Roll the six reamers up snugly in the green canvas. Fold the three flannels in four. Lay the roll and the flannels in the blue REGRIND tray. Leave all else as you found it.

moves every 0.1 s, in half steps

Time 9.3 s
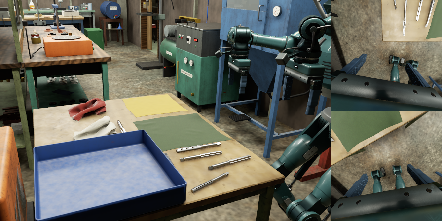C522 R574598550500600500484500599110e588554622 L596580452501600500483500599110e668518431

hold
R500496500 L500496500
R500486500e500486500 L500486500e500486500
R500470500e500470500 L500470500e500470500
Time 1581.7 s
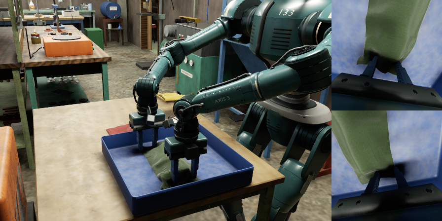C522 R485630477500600500408500461040e507563548 L516630432500600500592500539048e577542405

R500506500 L500506500e497498504
R500508500 L500506500e500500500
R500508500 L500508500e500504500
R500504500 L500504500e500502500
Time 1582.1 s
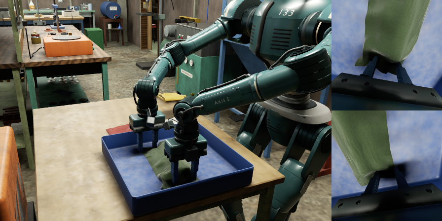C522 R485631477500600500408500461040e508563547 L516632431500600500592500539048e576542405

L500502500
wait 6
R500502500 L500502500
R500504500
hold
R500506500 L499504498
hold
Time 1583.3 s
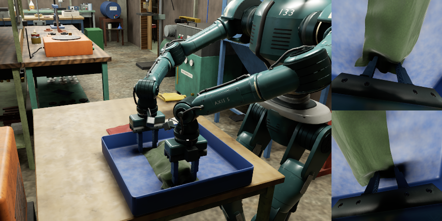C522 R485631477500600500408500461040e508563547 L516632431500600500592500539048e576542405

L500502500
L500502500500498500500
hold
hold
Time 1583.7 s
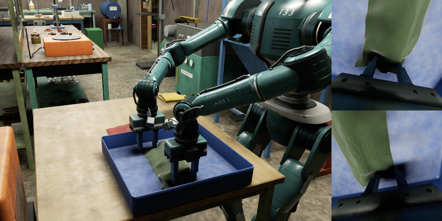C522 R485631477500600500408500461040e508563547 L516632431500600500592500539048e576542405

hold
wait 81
R500506500500500500497 L500502500500500500497
hold
R500504500501500497500 L500502500502500499497
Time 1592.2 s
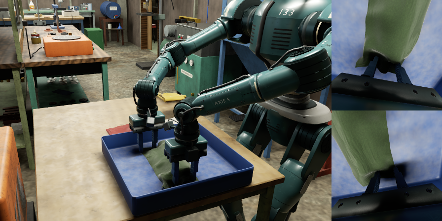C522 R485631477500600500408500461037e508563547 L516632432500600500592500539046e576542405

R498504501502500495497 L500504500
R498504501502500495500 L499504498501500497497
R500504500501500497497
R500506500 L500502500501500497497
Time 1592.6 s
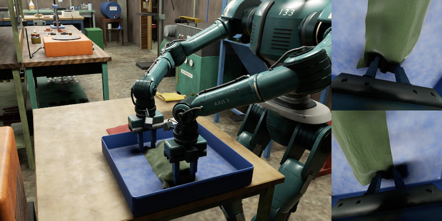C522 R485631477503600501408504462031e508563546 L516632431501600501592499539040e576543406

R500506500502500499497 L501504502500500500500
L501504502500500500497
R503504501502500499497
L500504500500500500497
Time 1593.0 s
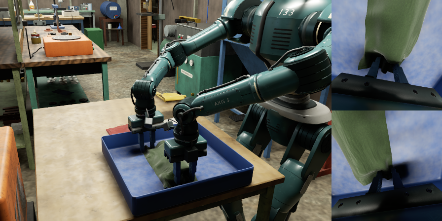C522 R485631477504600502408504462026e508563545 L516632431501600500592499539035e576543405

R501504502500500500497 L500502500
L500502500500500500497
R501504502499500498497 L500504500
L500504500500500500497
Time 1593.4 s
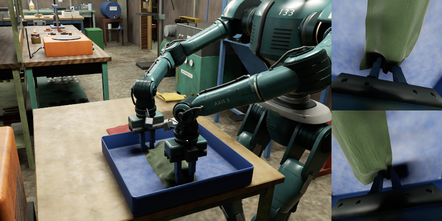C522 R486631477504600501408504462020e508563546 L516632431501600500592499539030e576542405

R500506500500500500497
L500504500500500500497
R503504501502500499497
L500502500500500500497
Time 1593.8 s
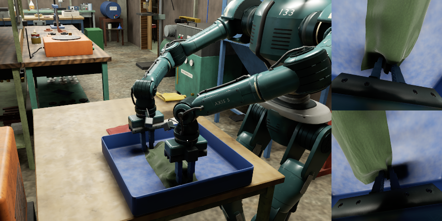C522 R486631478504600502408504462015e508563546 L516632432500600500592500539024e576542405

R500506500500500500497
L502504499500500500497
R501504502500498500497
L500504500500500500497
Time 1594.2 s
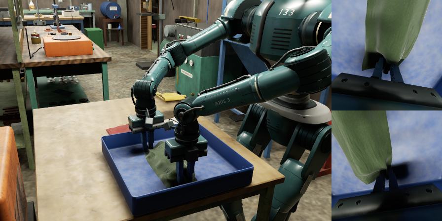C522 R486631478504600502408504461010e508563546 L516632432500600500592500539019e576542405

R501506502500500500497
L500504500500500500497
R502506499500500500497
L502504499500500500497
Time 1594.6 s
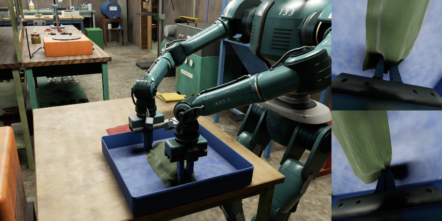C522 R486631478504600501408504461002e508563546 L516632432500600500592500539015e576542405

R503504501
L500502500500500500497
R500506500
R500506500502500499507 L500504500
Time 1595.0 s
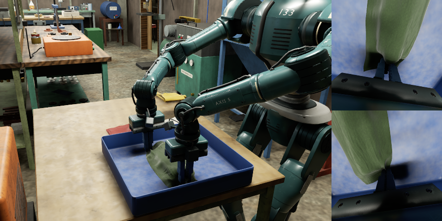C522 R486631478504600501408504461002e508563546 L516632432499600500592500539012e577542405

hold
R500504500500500500500
L500502500
hold
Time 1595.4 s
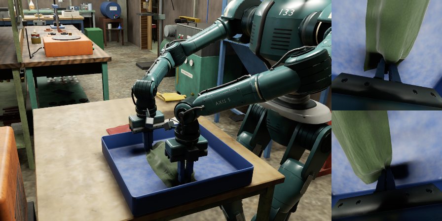C522 R486631478504600502408504461002e508563546 L516632432500600500592500539011e577542405

L500502500500500500497
hold
L500504500500500500497
hold
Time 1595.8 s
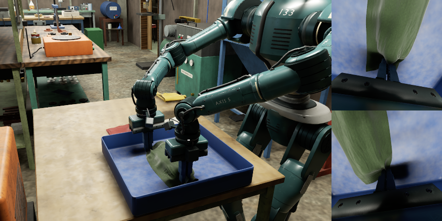C522 R486631478504600502408504461002e508563546 L516632432499600500592501539004e577542405

hold
hold
hold
R500504500500500500504 L500502500500500500497
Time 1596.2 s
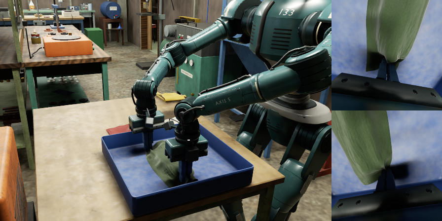C522 R486631478504600502408504461002e508563546 L516632432499600500592501539004e577542405

hold
R500502500 L499502498
R500500500 L499500498501500497504
R500496500499500503500 L496496497
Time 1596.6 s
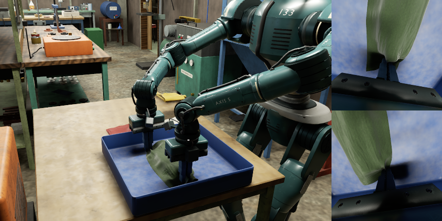C522 R486631478504600502408504461002e508563546 L516632432499600500592501539004e577542405

R497494499 L495494498
R497492499499500503500 L495492498
R497490499 L495492498
R497490499499498503500 L494492496
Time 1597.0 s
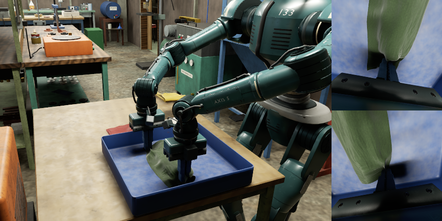C522 R486630478502600501408502461002e508563547 L516630431500600500592500539004e576542405

R500492500 L495494498
R500494500499500503500 L495496498
R498494501 L496496497
L497496499
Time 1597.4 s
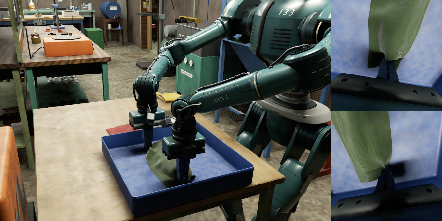C522 R485628478500600501408500461002e507562548 L515629431500600500592500539004e576541405

R499498498
hold
hold
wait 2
R500498500
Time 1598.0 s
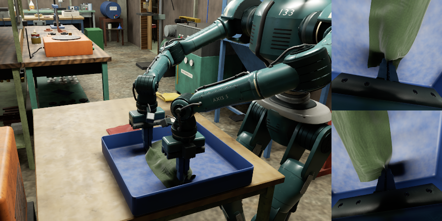C522 R485628477500600500408501461002e507562548 L514629431500600500592500539004e576541405

R501496502
R501492502
R502490499498500501500
R502488499
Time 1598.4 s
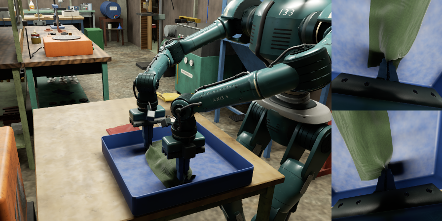C522 R486626477500600500408500461002e507562548 L514629431500600500592500539004e576541405

R500488500
R500490500
hold
R500498500
hold
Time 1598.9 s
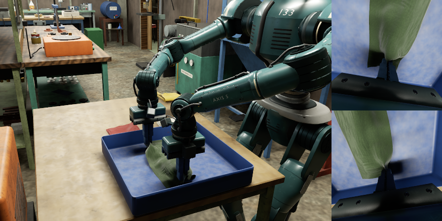C522 R486624477500600500408500461002e506561549 L514629431500600500592500539004e576541405

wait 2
R502500499
R505498497
R512496492
R519496488
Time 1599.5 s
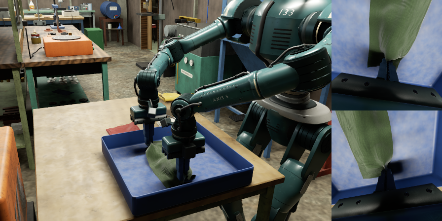C522 R487624477500600500408500461002e506561548 L514629431500600500592500539004e576541405

R521496485500498500500
R525498483
R524500481
R524504481
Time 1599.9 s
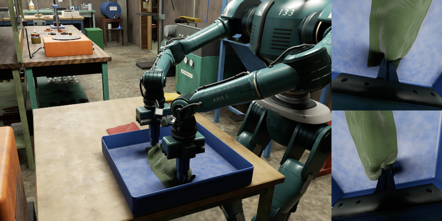C522 R492623473500600500408500460002e507561546 L514629431500600500592500539004e576541405

R522506482
R521506483
R513504489
R506502495
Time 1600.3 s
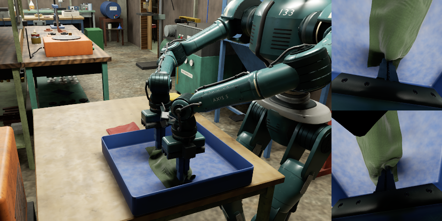C522 R496624470500600500408500460002e509563543 L514629431500600500592500539004e576541405

hold
hold
hold
R500498500500500500522
hold
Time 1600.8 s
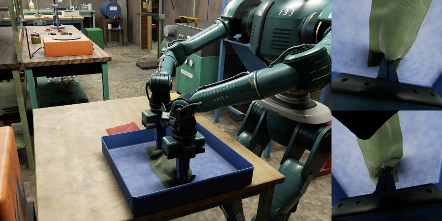C522 R496624470500600500408500460002e509563543 L514629431500600500592500539004e576541405

R501498497500502500500
R501496497
R500492500
R496488502
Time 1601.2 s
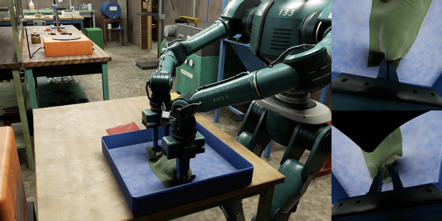C522 R496623469500600500408500461024e508562543 L514629431500600500592500539004e576541405

R495482503
R496480502
R496482502
R496486502
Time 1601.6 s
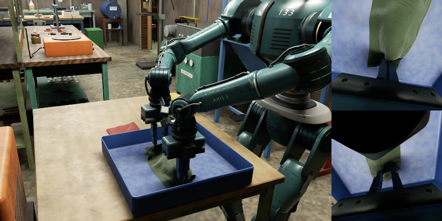C522 R496620470500600500408500461024e508561544 L514629431500600500592500539004e576541405

hold
hold
R500500500
hold
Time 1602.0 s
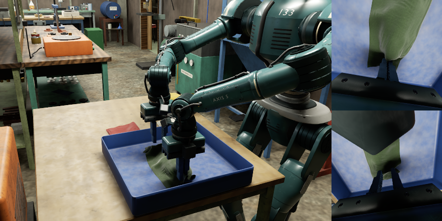C522 R495619470500600500408500461024e507560544 L514629431500600500592500539004e576541405

hold
R498500501500500500520
R496502504502500499500
R489502510
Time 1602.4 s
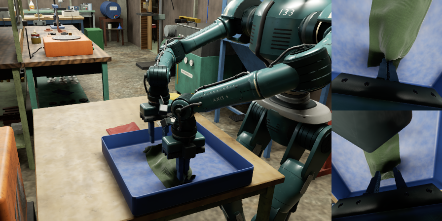C522 R495619471500600500408501461039e507560544 L514629431500600500592500539004e576541405

R483504515501500497500
R479504520502500495500
R478506522
R479506522503500496500
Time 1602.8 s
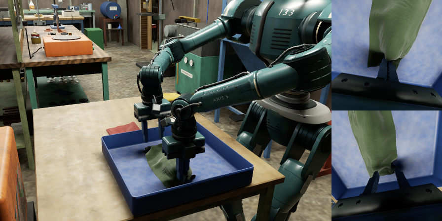C522 R491619474503600501408503461044e507560546 L514629431500600500592500539004e576541405

R480504519503500496500
R487502513
R492500506
hold
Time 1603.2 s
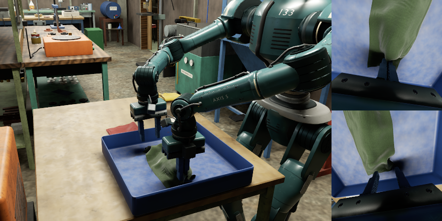C522 R488620477504600502408505461044e506560547 L514629431500600500592500539004e576541405

hold
R500500500
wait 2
R500504500
R501508502
R499512503e500498500
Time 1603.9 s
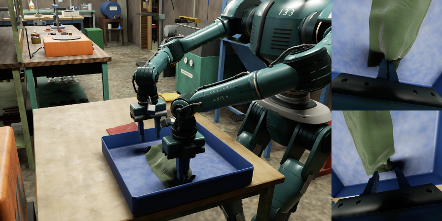C522 R488621477504600502408505461044e506560547 L514629431500600500592500539004e576541405

R498518505499500498500
R498520505
R500522504
R500522504
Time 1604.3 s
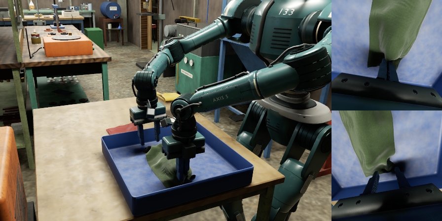C522 R487624478505600502408506461044e507561548 L514629431500600500592500539004e576541405

R500522504
R497520504
R499520503
R501516502
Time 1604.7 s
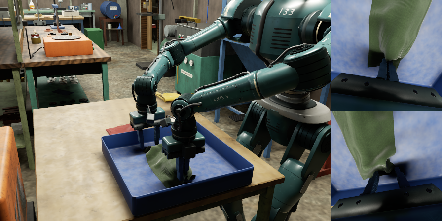C522 R487629479505600502408506461044e508563548 L514629431500600500592500539004e576541405

R500510500
hold
hold
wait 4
R500502500
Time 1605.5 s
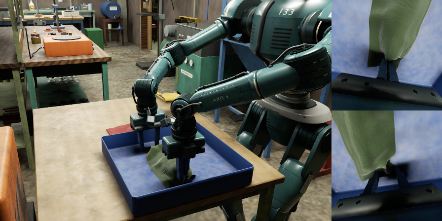C522 R487631479505600502408506461044e508564548 L514629431500600500592500539004e576541405

hold
R500504500
R498504501
hold
